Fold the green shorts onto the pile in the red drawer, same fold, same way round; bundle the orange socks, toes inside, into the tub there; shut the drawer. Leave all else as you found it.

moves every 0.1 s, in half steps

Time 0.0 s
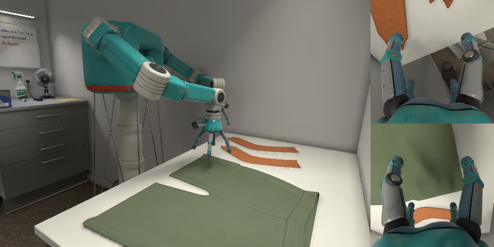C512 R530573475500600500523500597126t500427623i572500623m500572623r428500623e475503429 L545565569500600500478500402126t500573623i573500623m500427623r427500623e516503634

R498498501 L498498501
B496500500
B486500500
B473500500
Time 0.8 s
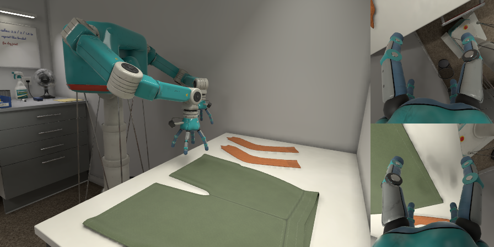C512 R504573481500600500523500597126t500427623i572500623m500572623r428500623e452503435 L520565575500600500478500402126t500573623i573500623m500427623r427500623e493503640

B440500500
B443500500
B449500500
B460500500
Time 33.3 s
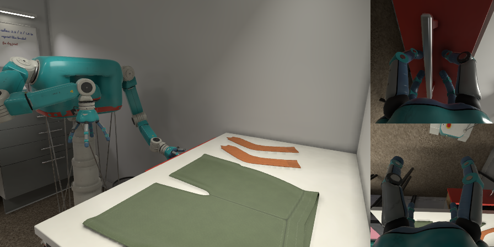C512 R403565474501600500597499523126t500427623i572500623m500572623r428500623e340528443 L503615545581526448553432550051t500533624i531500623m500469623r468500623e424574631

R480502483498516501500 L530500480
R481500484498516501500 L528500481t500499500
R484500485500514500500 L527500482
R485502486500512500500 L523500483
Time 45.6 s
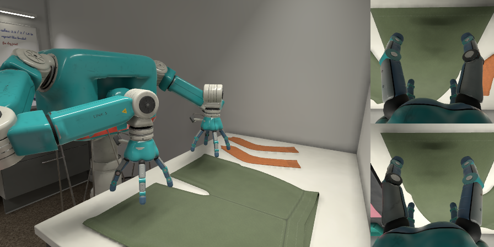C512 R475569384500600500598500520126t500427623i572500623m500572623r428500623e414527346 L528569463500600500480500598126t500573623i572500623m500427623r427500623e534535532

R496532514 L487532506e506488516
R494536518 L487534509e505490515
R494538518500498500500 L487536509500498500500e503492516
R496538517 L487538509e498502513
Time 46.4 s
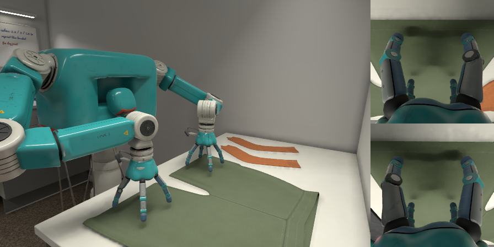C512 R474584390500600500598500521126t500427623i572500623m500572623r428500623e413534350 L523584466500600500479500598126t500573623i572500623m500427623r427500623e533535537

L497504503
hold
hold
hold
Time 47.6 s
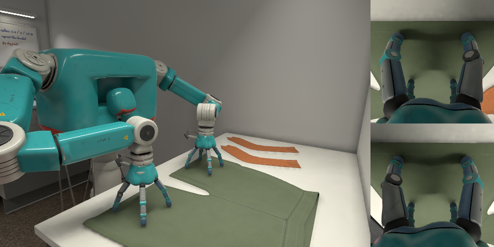C512 R474587391500600500598500521126t500427623i572500623m500572623r428500623e413536350 L523587466500600500479500598126t500573623i572500623m500427623r427500623e533536537

R498502501 L498502501
R498502501 L498502501
R498504501 L498502501
R498504501 L500502500
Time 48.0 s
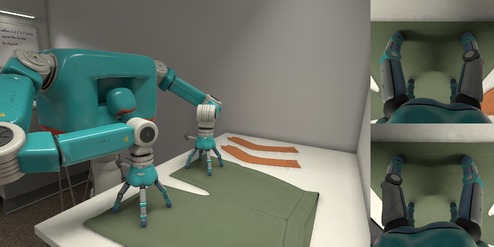C512 R474588391500600500598500521126t500427623i572500623m500572623r428500623e413536351 L523588466500600500479500598126t500573623i572500623m500427623r427500623e532537538

L500502500
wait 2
L498500501
R496502501 L496502501
R493502504 L493502504m500501499
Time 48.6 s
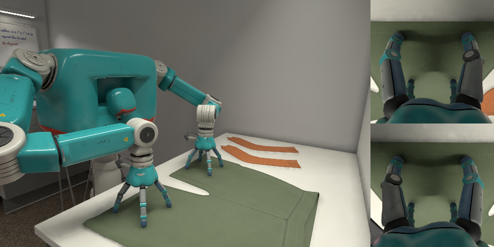C512 R474588391500600500598500521126t500427623i572500623m500573623r427500623e413536351 L523588466500600501479499598126t500573623i572500623m500427623r427500623e532537537

R488502505 L488500505
R484502506 L485502507
R482502507i501500500 L484502509
R479502510 L481502508498498501500i501500501m500500501
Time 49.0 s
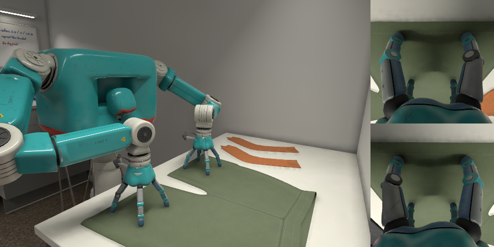C512 R472588392500600500598500521126t500427623i573500623m500573623r427500623e411537350 L521588467500600501480499598126t500573623i572500623m500428622r427500623e532537538

R477502510 L478502511
R474502509 L475502511m500500501r501500501
R472502511 L474502512
R472502511 L474502512
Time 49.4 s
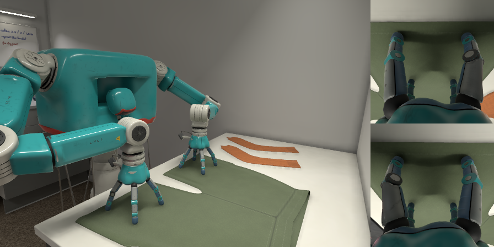C512 R468588394500600500598500521126t500428623i573500623m500573623r427500623e409537350 L516588469500600500479500598126t500573623i573500624m500427623r427500623e531538539

R472502511 L474502512i499500500
R471502512t500499500i500500499 L472502513i499500499
R471502512 L472502513
R471502512 L472502513
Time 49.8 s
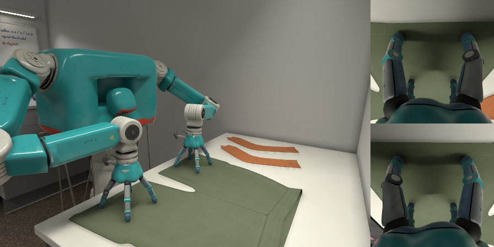C512 R462588396500600500598500521126t500427623i572500623m500573623r427500623e406538350 L511588471500600500479500598126t500573623i572500623m500427623r427500623e530540540

R472502511 L474502512r502500500
R474502509i501500500 L474502512
R474502509 L475502511
R477502510 L477502510
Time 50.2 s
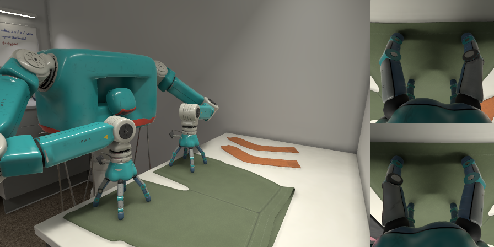C512 R457588398500600500598500521126t500427623i573500623m500573623r427500623e403539349 L506589473500600500479500598126t500573623i573500623m500427623r427500623e529541541

R478502508 L478502508r502500501
R480502507 L481502508497500500500t500499501
R482502507t500500499 L484502509
R485502505498498501500 L487502506
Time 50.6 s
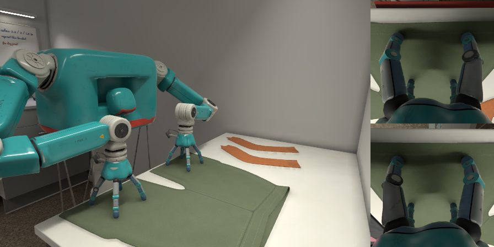C512 R454588399500600500598500521126t500427623i573500623m500573623r427500623e401539349 L503588475500600500479500598126t500573623i573500623m500427623r427500623e528542542

R488502505 L491502505
R491502502500500500500 L493502504
hold
Ri500500501m500498501 Lt500499500
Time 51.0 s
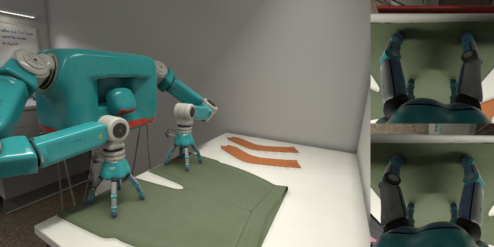C512 R453588400500600500598500521126t500427622i573500623m500573623r427500623e401540349 L502588475500600500479500598126t500573623i573500623m500427623r428500623e528542542

Rr501500501
Rt500500501i499500501
R500498500t500506501i491500500m500491500r509500500 L498498501t500491500i494500500m500508499r509500500
R506492500i489500500m500489500r511500500 L503492497t500489500m500511499r511500500
R514482501t500508501i494500501m500495501r506500501 L510480494t500491500i494500500m500509499r507500500
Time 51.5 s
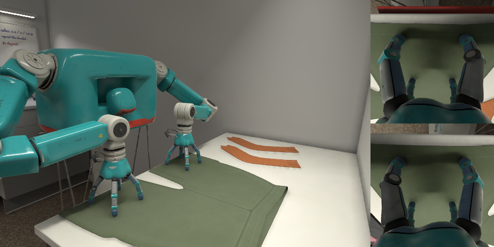C512 R453588400500600500598500521121t500431624i566500624m500566624r434500624e401539349 L502588475500600500479500598118t500566623i568500623m500435624r434500624e528542542

R523470502t500513502i483500503m500483503r517500503 L515470490t500497500i495500500r504500500
R527464501t500526502i465500501m500465501r535500501 L518464490t500499500i495500500m500501500
R527462501t500532499i452500495m500452495r548500495e536480498 L519462489t500499500e518476487
R523466502t500494498i509500497m500510497r490500497e534472494 L518466490t500491501i483500502m500518501r517500501e524468488
